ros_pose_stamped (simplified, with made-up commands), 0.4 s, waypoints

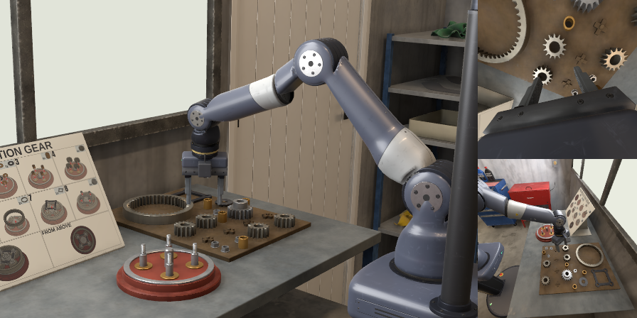R 650 42 103, 8 -9 -99, -75 -66 0, 66. Base. Camera -532 1414 673, 60 -76 -25, -78 -62 2
pose: {position: {x: 0.6501, y: 0.0424, z: 0.1026}, orientation: {x: 0.909, y: -0.412, z: 0.055, w: 0.025}}
gripper: {position: 0.0657}
base: {forward: 0.0000, left: 0.0000, turn_left: 0.000}

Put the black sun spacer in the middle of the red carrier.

pose: {position: {x: 0.7163, y: -0.0872, z: 0.0894}, orientation: {x: 0.897, y: -0.433, z: 0.077, w: 0.040}}
